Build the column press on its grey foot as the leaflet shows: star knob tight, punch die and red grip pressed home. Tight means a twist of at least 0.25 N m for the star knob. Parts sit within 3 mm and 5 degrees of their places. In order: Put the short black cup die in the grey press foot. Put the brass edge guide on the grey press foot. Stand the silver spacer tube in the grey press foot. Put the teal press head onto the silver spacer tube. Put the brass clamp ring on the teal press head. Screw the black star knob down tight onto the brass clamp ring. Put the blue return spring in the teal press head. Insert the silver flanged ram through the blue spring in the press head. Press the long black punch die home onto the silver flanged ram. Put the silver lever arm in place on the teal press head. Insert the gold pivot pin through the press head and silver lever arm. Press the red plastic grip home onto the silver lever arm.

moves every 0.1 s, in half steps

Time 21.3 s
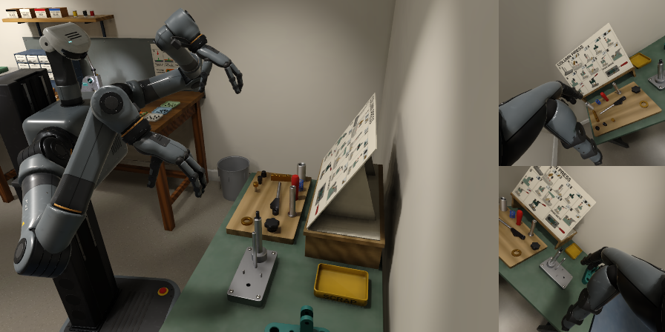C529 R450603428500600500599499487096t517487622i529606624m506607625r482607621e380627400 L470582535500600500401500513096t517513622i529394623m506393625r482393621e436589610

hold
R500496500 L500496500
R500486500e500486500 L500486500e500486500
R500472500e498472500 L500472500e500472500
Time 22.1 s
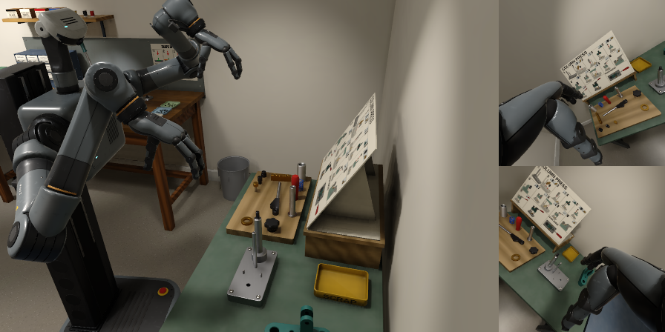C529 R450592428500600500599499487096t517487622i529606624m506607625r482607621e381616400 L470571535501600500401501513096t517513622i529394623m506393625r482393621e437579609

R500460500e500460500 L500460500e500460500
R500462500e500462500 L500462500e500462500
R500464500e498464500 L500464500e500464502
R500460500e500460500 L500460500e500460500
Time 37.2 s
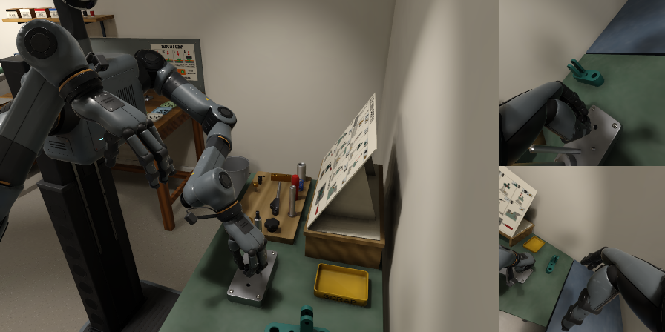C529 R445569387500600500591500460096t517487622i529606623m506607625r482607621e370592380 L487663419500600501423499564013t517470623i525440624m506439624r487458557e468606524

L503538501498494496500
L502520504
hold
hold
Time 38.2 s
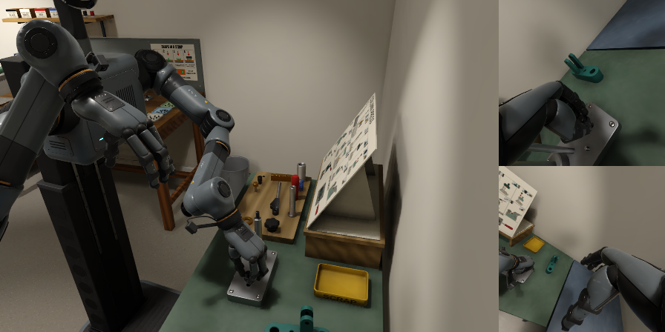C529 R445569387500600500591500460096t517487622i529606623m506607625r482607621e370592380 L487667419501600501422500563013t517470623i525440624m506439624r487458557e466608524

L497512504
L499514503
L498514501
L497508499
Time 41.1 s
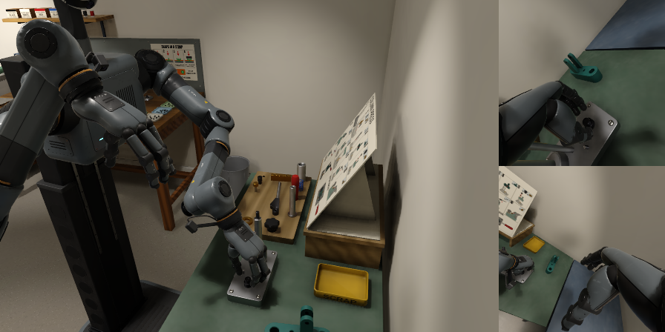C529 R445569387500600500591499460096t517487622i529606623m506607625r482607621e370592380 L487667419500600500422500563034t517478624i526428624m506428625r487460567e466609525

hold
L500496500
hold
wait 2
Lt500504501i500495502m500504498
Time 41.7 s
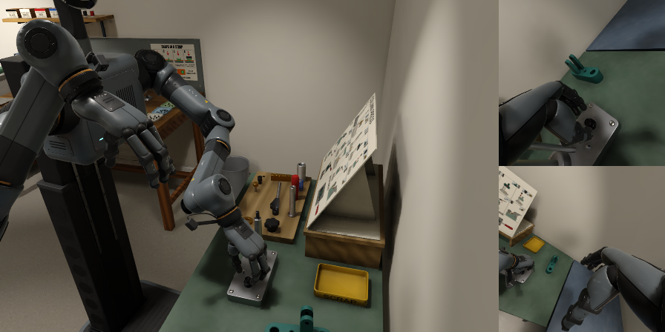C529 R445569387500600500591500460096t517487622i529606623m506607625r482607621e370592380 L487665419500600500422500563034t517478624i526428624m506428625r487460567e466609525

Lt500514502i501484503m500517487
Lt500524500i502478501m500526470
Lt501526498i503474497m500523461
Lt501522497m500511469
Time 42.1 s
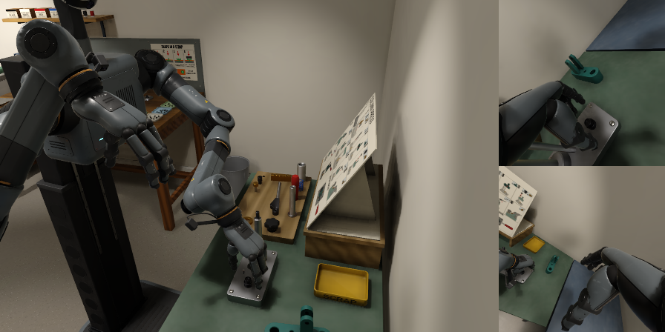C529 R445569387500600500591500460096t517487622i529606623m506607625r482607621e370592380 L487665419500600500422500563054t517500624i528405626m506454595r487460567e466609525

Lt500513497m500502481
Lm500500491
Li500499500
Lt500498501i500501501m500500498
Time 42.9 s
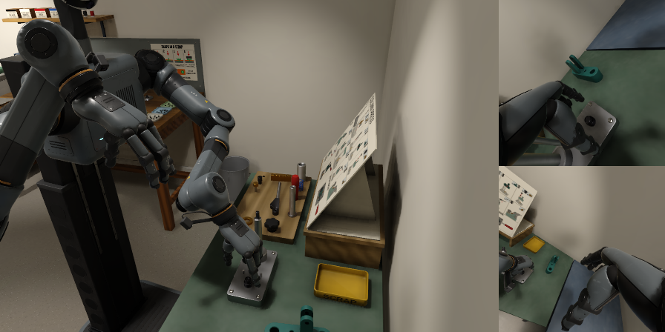C529 R445569387500600500591500460096t517487622i529606623m506607625r482607621e370592380 L484663421502600504421499561056t517502624i528403626m506456574r487460566e466608524

L432452525517490486500t500491501i500508501m500500497r500500497e498492483
L429446536517488486500t500503499i500499499m500500501r500500501e496496484
L444452555518488491500t500501500i500499500m500500501r500500501e501500502
L468464576516490496500t500507499i501494498m500500502r500500502e510504527
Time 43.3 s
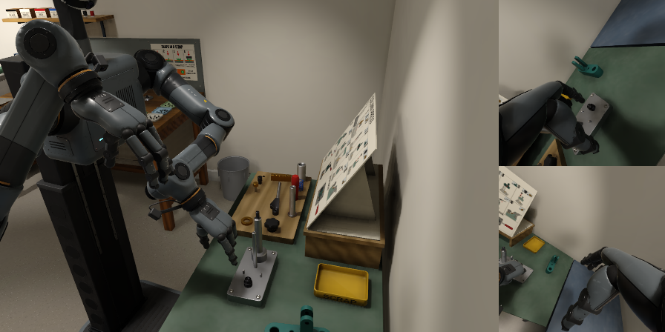C529 R444569387500600500591500460096t517487622i529606623m506607625r482607621e370592380 L470652429511598516417500555055t517502624i528405626m506456574r487460566e466607523

L496478593512490501500m500500501e517508557
L518492604507490505500e520508583
L534498609504492507500e518506597
L538500609504492507500e515502603
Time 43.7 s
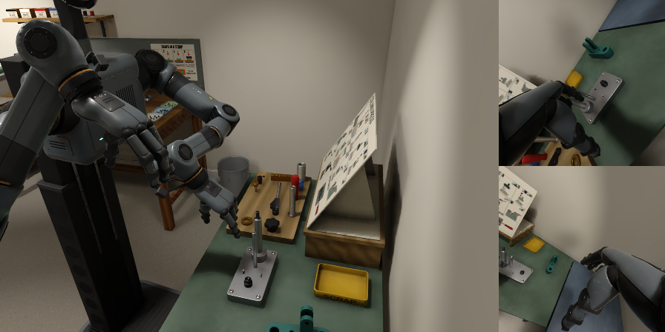C529 R445569387500600500591499460096t517487622i529606623m506607625r482607621e370592380 L472649450507598521413496550059t517505624i528402625m506456575r487460567e470609539

L538500609505490504500t500501500e508498603
L538498609505488502500e502492601
L538498609506486499500e497486599
L538496609507486496500e492480595
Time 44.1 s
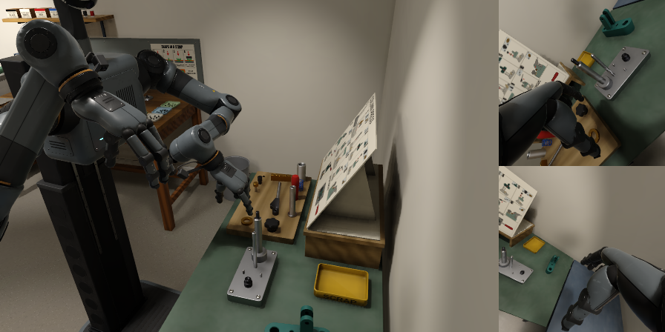C529 R445569387500600500591500460096t517487622i529606623m506607625r482607621e370592380 L480649474504597524410493542060t517506624i528402625m506456575r487460567e471608561

L539496606508486493500e489476590
L541498605510484493500e487472585
L544502603511484492500e484468577
L547506600513484491500e482466569
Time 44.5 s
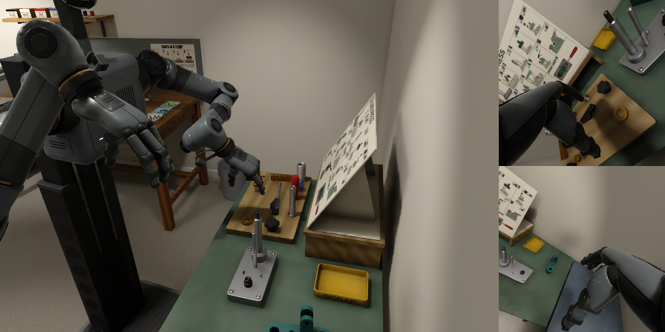C529 R445569387500600500591499460096t517487622i529606623m506607625r482607621e370592380 L489648496506595530405496532060t517506624i528402625m506456575r487460567e468601580

L552512597513486491500e481466562
L556516595514486492500e481466553
L559522593516486491500e483470543
L559526589516488491500e485472535
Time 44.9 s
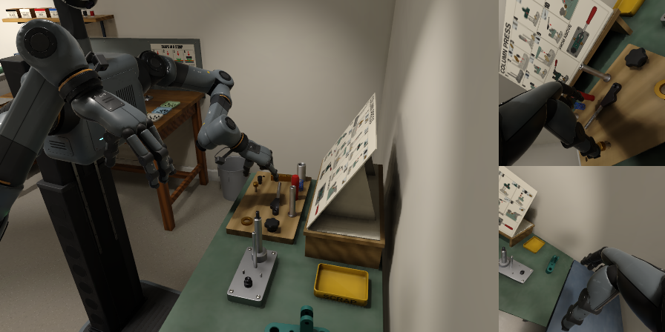C529 R445569387500600500591499460096t517487622i529606623m506607625r482607621e370592380 L501651517508591540402500521060t517506624i528402625m506456575r487460567e464594592

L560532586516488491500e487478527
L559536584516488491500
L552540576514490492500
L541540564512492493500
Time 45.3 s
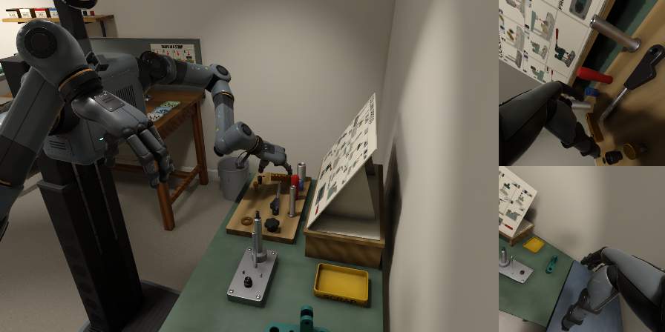C529 R445569387500600500591499460096t517487622i529606623m506607625r482607621e370592380 L512658534509586550401503514060t517506624i528402625m506456575r487460567e461591597

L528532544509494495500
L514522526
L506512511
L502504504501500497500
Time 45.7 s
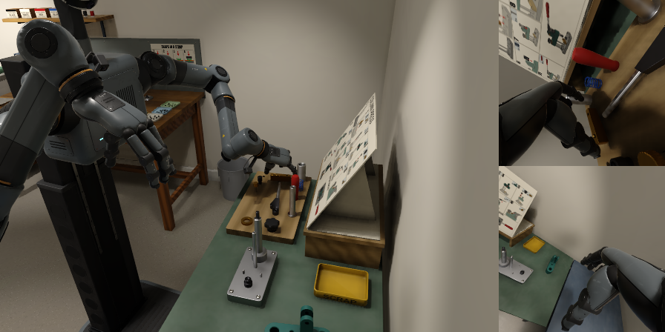C529 R445569387500600500591500460096t517487622i529606623m506607625r482607621e370592380 L518664543510583555401505511060t517506624i528402625m506456575r487460567e460592598

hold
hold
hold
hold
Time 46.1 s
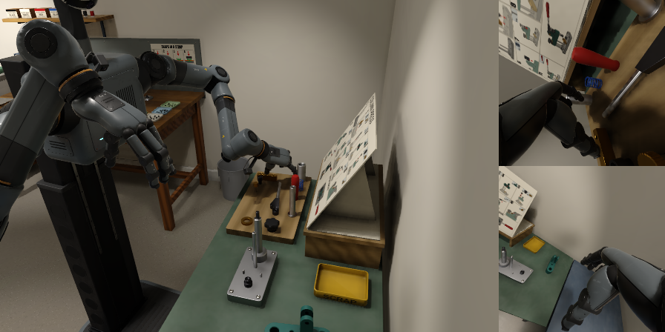C529 R445569387500600500591500460096t517487622i529606623m506607625r482607621e370592380 L518664543511583555401506511060t517506624i528402625m506456575r487460567e460592598

hold
L493492495
L486484487498502496500
L474478473499504494500
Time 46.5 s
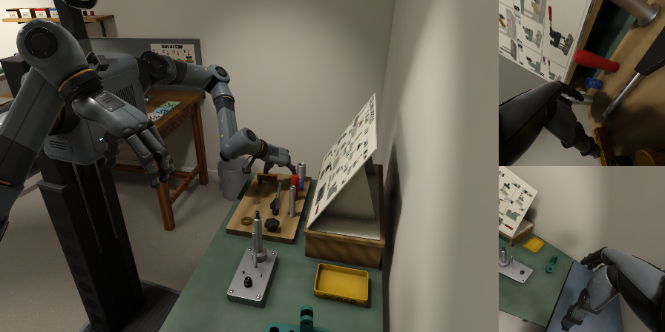C529 R445569387500600500591500460096t517487622i529606623m506607625r482607621e370592380 L516662541512583555401507511060t517506624i528402625m506456575r487460567e460592598

L459474458499504494500e506508490
L445474441497500495500e512522475
L438480431496494497500e515538460
L435498430496488502500
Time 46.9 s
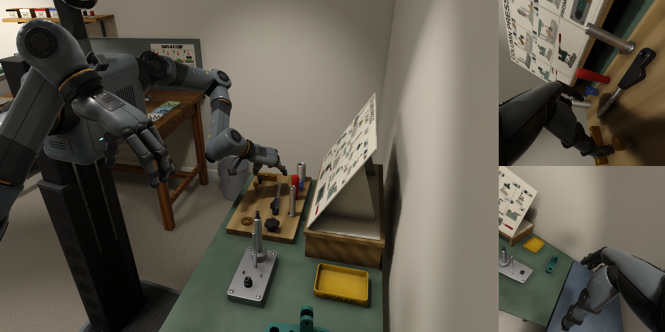C529 R445569387500600500591499460096t517487622i529606623m506607625r482607621e370592380 L507658532515583553401511512060t517506624i528402625m506456575r487460567e462596593

L440514439497484506500
L449526457496484509500
L462528473498486508500
L478522489498490505500
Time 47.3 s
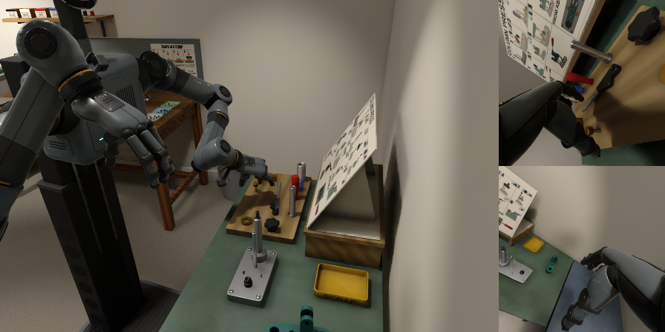C529 R445569387500600500591500460096t517487622i529606623m506607625r482607621e370592380 L495662520505585552400506499060t517506624i528402625m506456575r487460567e462607583

L490516499
L498510501
hold
hold
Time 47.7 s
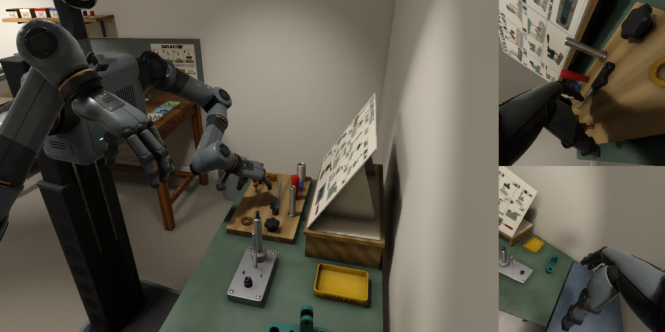C529 R445569387500600500591499460096t517487622i529606623m506607625r482607621e370592380 L493664519503586551400505497060t517506624i528402625m506456575r487460567e461609582

hold
Rm500499500
Rm500485500r501492501
Rm500453486r503463497
Ri500499500m500445466r505438472
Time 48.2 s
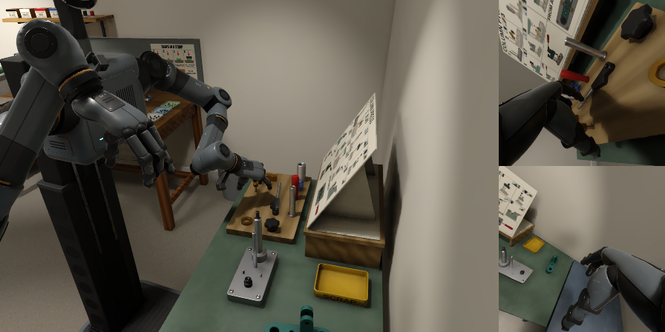C529 R445569387500600500591500460092t517487622i529606623m506587623r483594622e370592380 L493664519503586551400505497060t517506624i528402625m506456575r487460567e461609582

Rm500458454r504446451
Rm500482465r502472455
hold
Rm500498494r500498492
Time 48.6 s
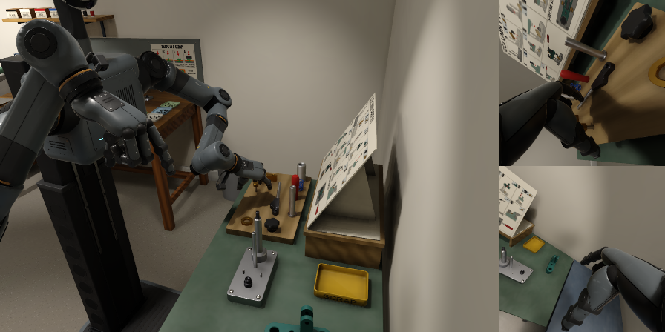C529 R445569387500600500591499460071t517487622i529605624m506544576r487540572e370592380 L493664519503586551400505497060t517506624i528402625m506456575r487460567e461609582

Rr500500495
R503504505500498500500t500505501i499493501r500501495e495496498 L503496501498500501500
R509510513500494500500r500501497e482490496 L510486501494502501500
R519520526501490497500e472484495 L521472500489508501500
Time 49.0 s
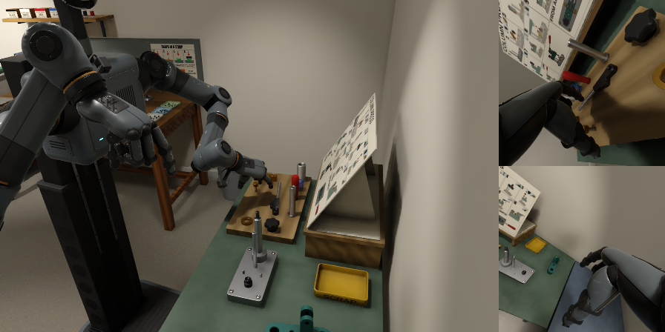C529 R446570389500600500592500462064t517491623i528599624m506544575r487540567e368591379 L494663519503587550400505498060t517506624i528402625m506456575r487460567e461608583

R532530542501484497500t500504501i500498501e467478493 L533454498484512504500e507458535
R544542556501478497500i500500501e473474492 L545436491479516507500e507446539
R554550566502474495500e494490497 L552422483473520510500e506440540
R559556575502472495500 L552412474472522511500e506442536
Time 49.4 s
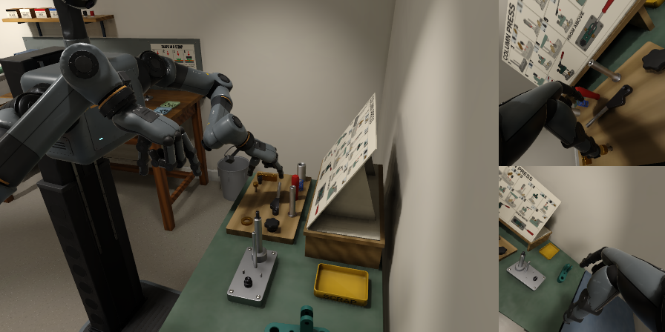C529 R456580402503600500598498478060t517495624i528598625m506544575r487540567e364587378 L504648516503594533401499511060t517506624i528402625m506456575r487460567e463597591

R559558580502470495500 L548406467472524511500e505446527
R555556581502470495500e545534512 L546404464471524509500e506450520
R548556585501470497500e551540515 L544404463470524507500e505454513
R541556589500470500500 L540412465473522505500
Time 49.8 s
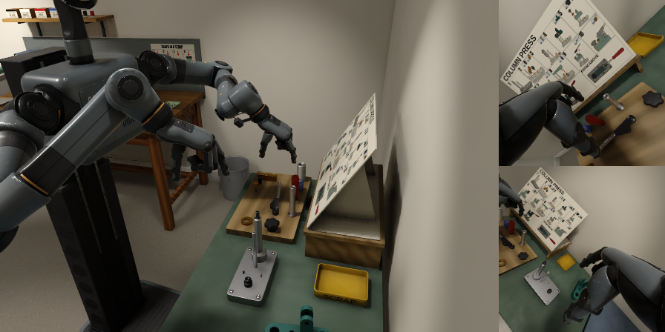C529 R468592419504600501600496500059t517495624i528598626m506544575r487540567e373593380 L514628507501599513404497529060t517506624i528402625m506456575r487460567e464587595

R534556593501468502500 L537422468477520503500
R526558595503468505500 L530442475481516503500
R520558596501468506500 L520460482487510500500
R517560595501468506500 L511480492491506500500
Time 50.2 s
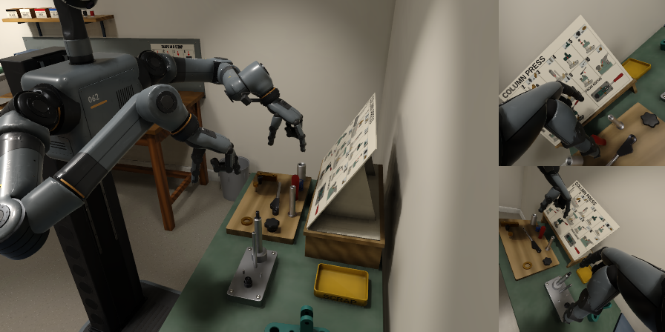C529 R473605440499600502597501524059t517495624i528598626m506544575r487540567e384597384 L520616502500600501408500539060t517506624i528402625m506456575r487460567e466583595

R516560593501468506500 L505492497
R515562592503466505500
R516564589503466505500
R516568589505464504500
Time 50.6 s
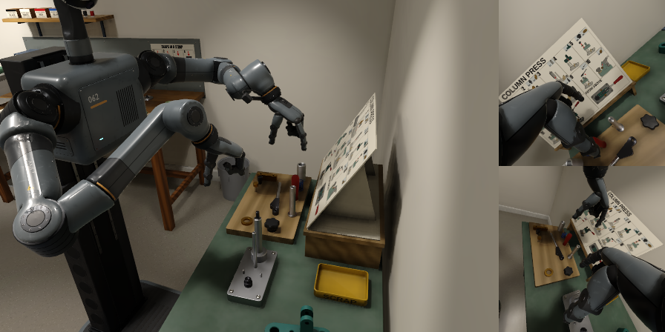C529 R477619459493600502588505548059t517495624i528598626m506544575r487540567e394602390 L520616501500600500408500540060t517506624i528402625m506456575r487460567e466582595

R517570586506464506500
R518572584507464508500
R519574581508464507500
R520578580510464506500
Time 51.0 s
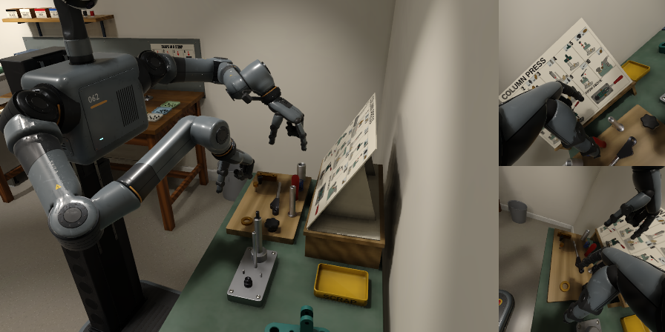C529 R480635477486599504571507570059t517495624i528598626m506544575r487540567e404607400 L520616502500600500408500540060t517506624i528402625m506456575r487460567e466583595

R518580579511466508500
R515582574512466509500
R512584569512466509500
R509580559511470508500
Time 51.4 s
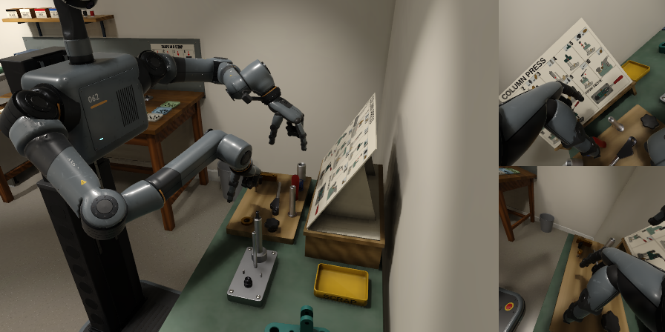C529 R483653493478597507551506586059t517495624i528598626m506544575r487540567e413611412 L520616502500600500408500540060t517506624i528402625m506456575r487460567e466583595

R504570546508476507500
R502552529506484503500
R499534514503492501500
R497518504503496501500
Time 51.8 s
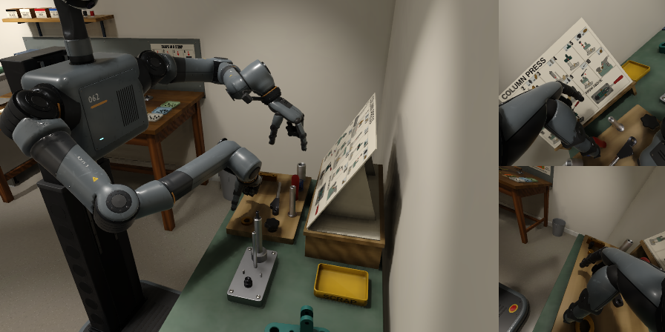C529 R483663499474596507541504591059t517495624i528598626m506544575r487540567e416613420 L520616502500600500408500540060t517506624i528402625m506456575r487460567e466583595

R498506501
hold
hold
R502496499499504498500
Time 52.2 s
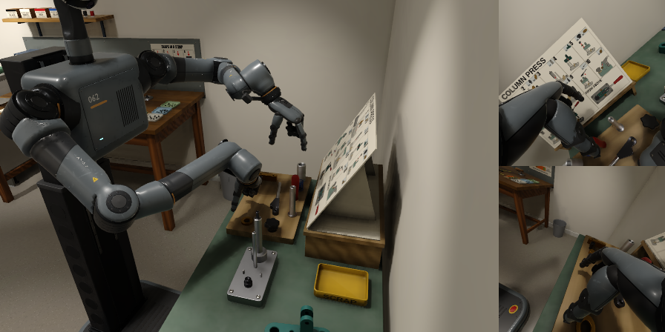C529 R483664499474596508540503591059t517495624i528598626m506544575r487540567e416614420 L520616501500600500408500540060t517506624i528402625m506456575r487460567e466583595

R505492497498508496500
R510488493496514493500
R512484489493520492500
R514490488493526490500
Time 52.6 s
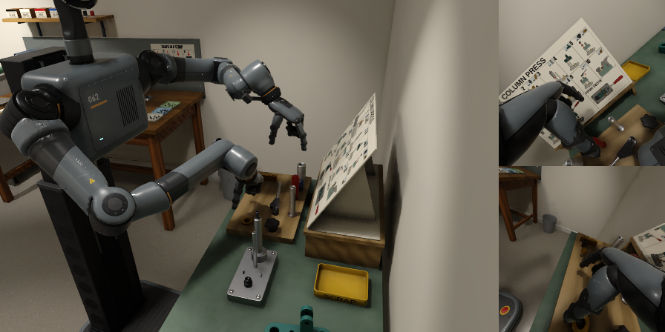C529 R486661497480598507552504585059t517495624i528598626m506544575r487540567e414614418 L520616502500600500408500540060t517506624i528402625m506456575r487460567e466583595

R515496490494528489500
R511504492496524488500
R508510493497518490500
R503514496499510494500
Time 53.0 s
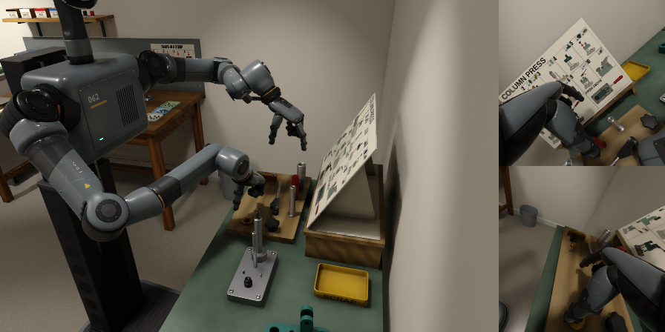C529 R488662495487599507564503576059t517495624i528598626m506544575r487540567e411616416 L520616502500600500408500540060t517506624i528402625m506456575r487460567e466583595

R500512500500506496500
hold
R500502500
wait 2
R504496498498504501500
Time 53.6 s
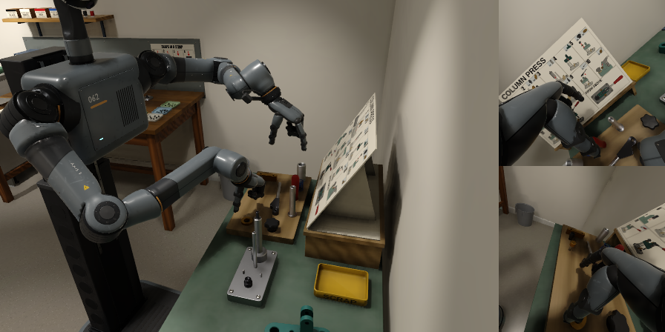C529 R488663495490599507567501575059t517495624i528598626m506544575r487540567e409618416 L520616502500600500408500540060t517506624i528402625m506456575r487460567e466583595

R509494495498508501500
R514492492500516500500
R516492491500520500500
R515496494500522500500
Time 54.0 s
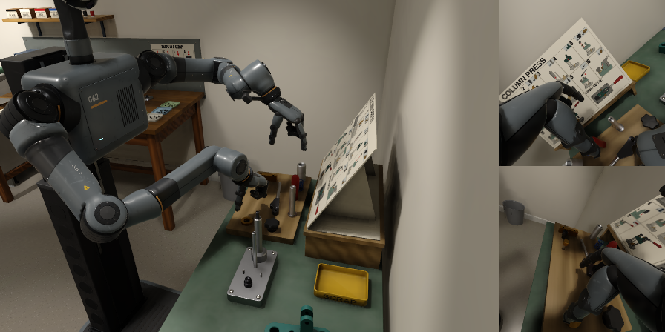C529 R491662494490599508574502567059t517495624i528598626m506544575r487540567e409618417 L520616502500600500408500540060t517506624i528402625m506456575r487460567e466583595

R512502496500520500500
R505508497500514500500
R502508499
R500506500499502498500
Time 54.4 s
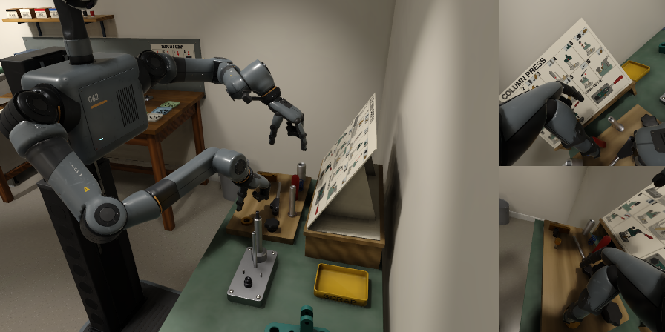C529 R493663493490599509581502559059t517495624i528598626m506544575r487540567e408620418 L520616502500600500408500540060t517506624i528402625m506456575r487460567e466583595

hold
hold
hold
R498494492t500505500i500496500 L496502500504498500500
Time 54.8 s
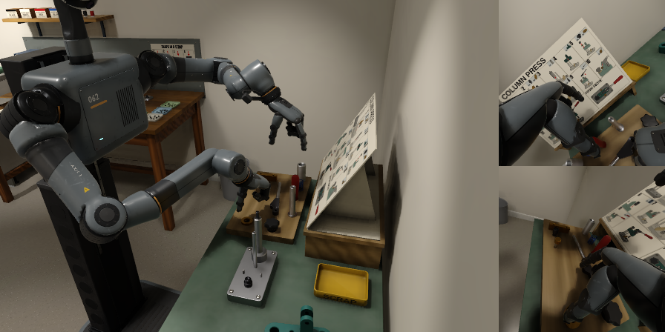C529 R493663493491599509581502559059t517495624i528598626m506544575r487540567e408620418 L520616502500600500408500540060t517506624i528402625m506456575r487460567e466583595

R497486481t500511500i499491500 L492506498508496498500
R490474465t500511500i499490500 L484512495512492498500
R484462449t499510499i499491499 L477518494519490497500
R481450435t499508499i499491499 L470524496527486495500
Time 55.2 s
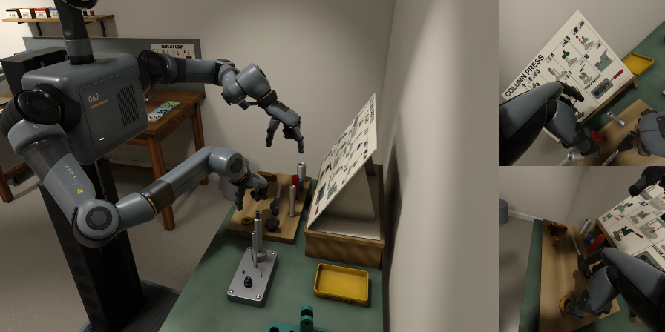C529 R491659488491599509581502559044t517506624i527588626m506544575r487540567e405618413 L518618502501600507407498536060t517506624i528402625m506456575r487460567e468584592

R477440424501500502500t500504500i500497500 L465532498531484495500
R473434417t500499500 L463544507533486494500
R472434415t501507500i500493500m500500499r500500499 L462554518535488493500
R476436413t500501500i500498500m500500501r500501500 L463568532532490492500
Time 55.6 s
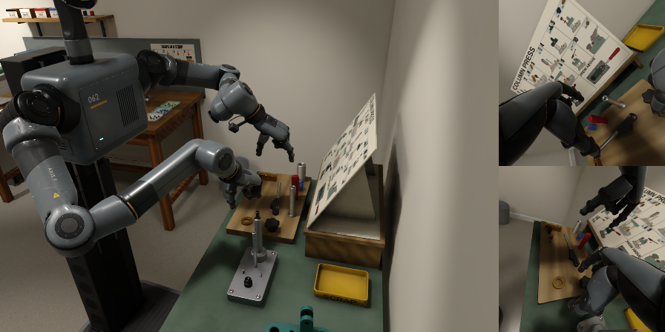C529 R485644469491599509581501559035t517511623i527582625m506544575r487540567e397613400 L510628504504595532403496524060t517506624i528402625m506456575r487460567e472588584

R478438409t500506500i499494499m500500499 L465578544527492490500
R480444404501500502500t500499500i500501500m500500501r500500501 L471582559521496489500
R485452401t500499500 L476580570517500489500e473504535
R494462396 L484574579513500491500
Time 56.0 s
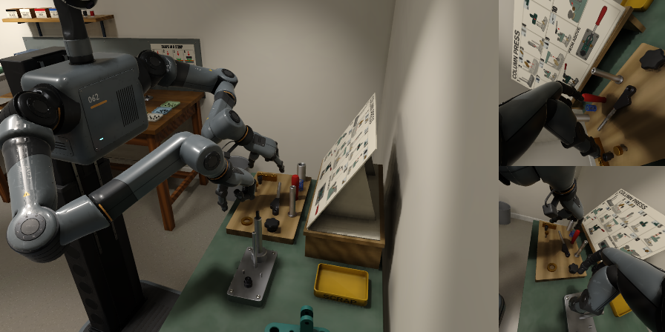C529 R481632449492599510581501559031t517514623i526579625m506544575r487540567e389606390 L503644517510587548402500520060t517506624i528402625m506456575r487460567e468592588

R502472394 L491566584510500490500
R510486392500502504500 L497560588507500492500
R519496392 L504556587504500495500
R532506394 L508546573503500496500
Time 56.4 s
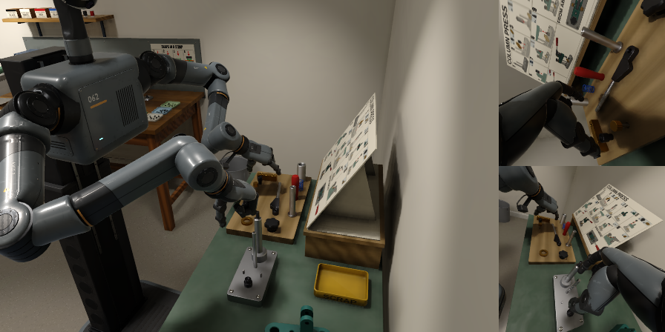C529 R483629426490599510582502558032t517513623i527580625m506544575r487540567e384600385 L502657535515584552402504520060t517506624i528402625m506456575r487460567e459589600

R540516397 L507536555503500496500
R543524399498502501500 L506526533
R547526402 L503518519
R549526405499500498500
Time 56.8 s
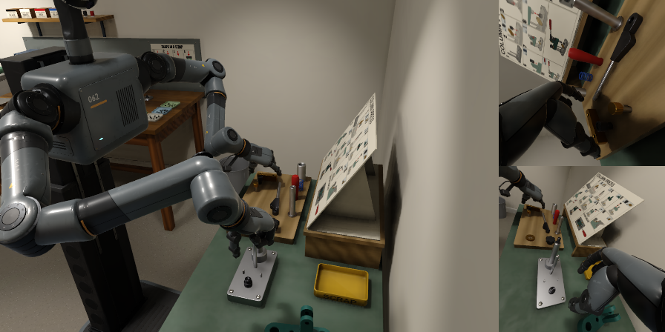C529 R490632406489599510582503557032t517513623i527580625m506544575r487540567e391598386 L503663543516583553402506520060t517506624i528402625m506456575r487460567e456587604

R547524411498498496500
R541520424 L500500500
R532516437496498497500
R522510456
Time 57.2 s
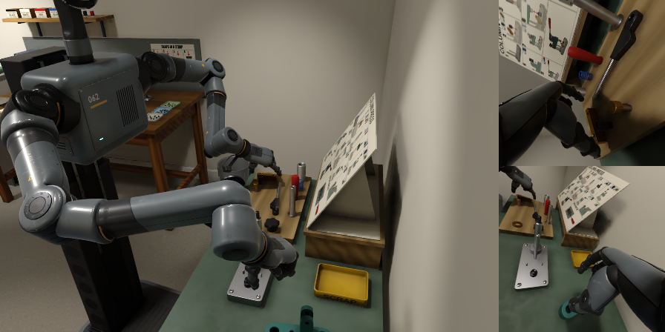C529 R500637388490599510581502558032t517513623i527580625m506544575r487540567e402594390 L504664544516583553402506520060t517506624i528402625m506456575r487460567e456587604

R513504473
R506500486
R502500495
hold
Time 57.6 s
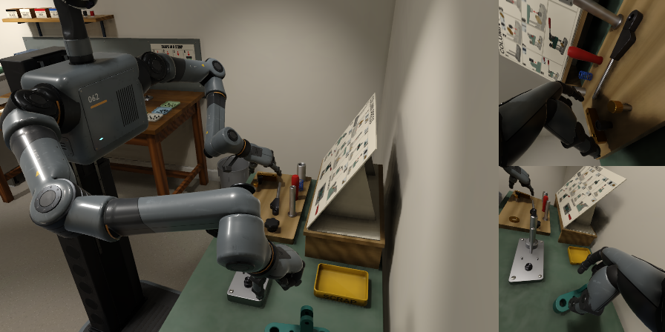C529 R502638383491599509581502559032t517513623i527580625m506544575r487540567e406592391 L504664544516583553402506520060t517506624i528402625m506456575r487460567e456587604

hold
L502504504
R500500500 L502508508
L502514512500502500500
L501518515
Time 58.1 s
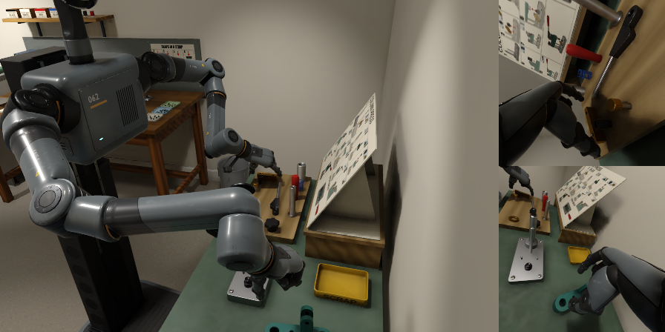C529 R502638383491599509581502559032t517513623i527580625m506544575r487540567e405592391 L504665546516583553402506521060t517506624i528402625m506456575r487460567e455587604

L502522517e500496500
L504522516t500498500i500504500
L506516511500500500500t500496500i499506500
L501510506t500496500i500506500
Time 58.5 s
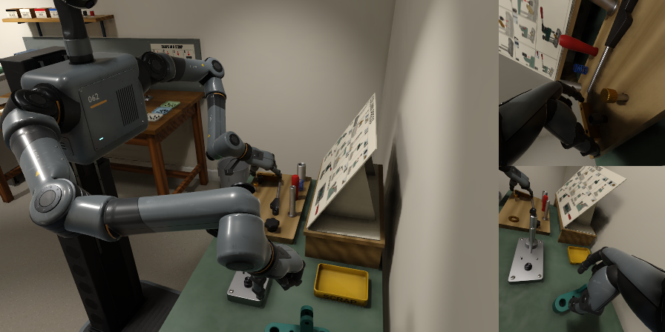C529 R502638383491599509581502559032t517513623i527580625m506544575r487540567e406592391 L505670549516583553402505521056t517504624i528406625m506456575r487460567e455586605

L499504503t500496499i500506500
Lt500497499i500506500
L500500500t500496500i500501500
Lt500498500i500502500
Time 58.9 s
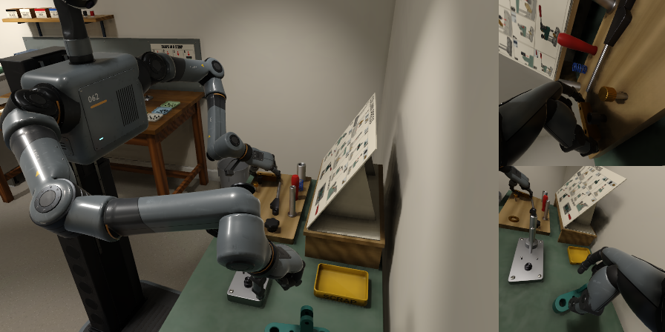C529 R502638383491599509581502559032t517513623i527580625m506544575r487540567e406592391 L505671549516583553402505521050t517500623i527410625m506456575r487460567e455586605

Lt500489501i499510500m500500499r500500499
Lt500481501i498519500m500500497r500500497
Lt501475499i498524498
Li498524498m500500497r500500497
Lt503475499m500500497r500500497
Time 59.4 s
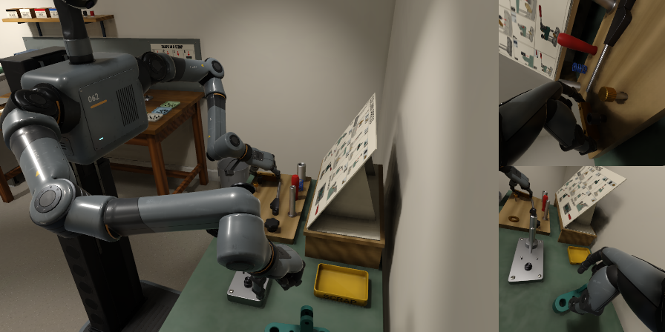C529 R502638383491599509581502559032t517513623i527580625m506544575r487540567e406592391 L505671549516583553402505521047t515498623i527412625m506456571r487460563e455586605

Li498524498m500500497r500500497
Lm500500497r500500497
L500494500
L501486497m500500497r500499497
